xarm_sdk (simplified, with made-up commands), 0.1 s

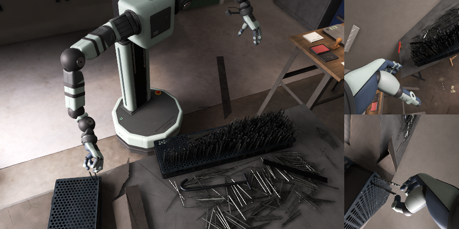R 395 -686 140, 30 -81 -50, 95 28 10, 8, tips 15 24 91, 15 54 92, 6 37 62, -8 34 55. L 504 220 409, 0 0 -100, -100 0 0, 81, tips 13 10 103, 18 -89 104, 3 -89 105, -11 -90 102. Base. Camera 987 -880 1161, -42 49 -76, 73 68 4
right.set_servo_cartesian([395.3, -686.3, 140.4, 168.4, 59.4, 96.6])
right.set_gripper_position(89)
right.move_thumb(15.1, 24.3, 90.9)
right.move_index(14.8, 54.0, 91.6)
right.move_middle(5.6, 36.7, 62.1)
right.move_ring(-8.3, 34.0, 55.2)
left.set_servo_cartesian([504.0, 220.2, 409.1, 179.9, 0.1, -90.0])
left.set_gripper_position(850)
left.move_thumb(12.6, 10.3, 103.3)
left.move_index(17.7, -89.0, 104.3)
left.move_middle(3.4, -89.5, 105.3)
left.move_ring(-10.6, -90.1, 102.1)
base.move(0.0, 0.0, 0.0)

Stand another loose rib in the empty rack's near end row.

right.set_servo_cartesian([395.5, -686.5, 145.8, 168.3, 59.4, 96.6])
right.move_thumb(15.2, 24.4, 90.9)
right.move_middle(5.6, 36.7, 62.2)
right.move_ring(-8.3, 34.0, 55.4)
left.set_servo_cartesian([503.9, 220.2, 409.2, 179.9, 0.0, -90.0])
base.move(-0.1, -0.2, 0.0)
